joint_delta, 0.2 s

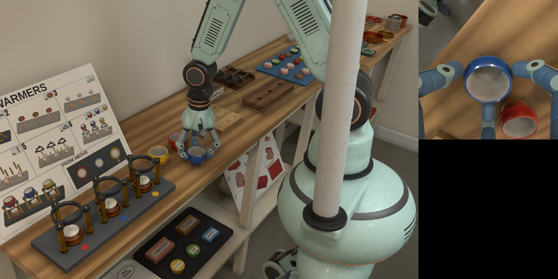R joints -12 24 132 -5 18 2, 334 75 44, 0 0 -100, 97 24 0, 63, tips 0 -40 146, 34 20 146, -34 20 146. Torso joints 284. Base. Camera -229 873 737, 45 -70 -55, -81 -58 6

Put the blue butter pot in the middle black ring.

R500500500500500500492t500504500i497498500m503498500 B500500500
